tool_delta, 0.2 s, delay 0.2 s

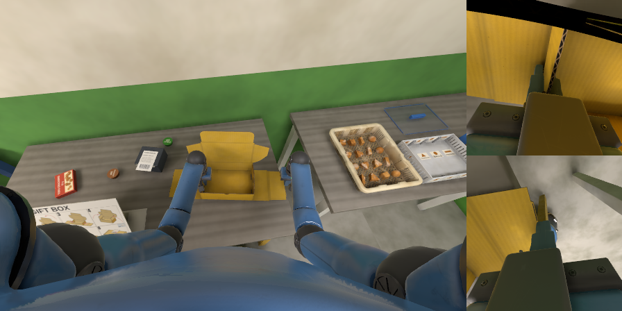R 268 877 386, 0 100 0, 100 0 -3, 0. L -149 871 385, 0 100 0, 100 0 -3, 6. Base. Camera 1668, 0 85 53, 100 0 0

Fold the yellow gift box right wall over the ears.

R502494486506500499501 L499499508500499500494 B500500500
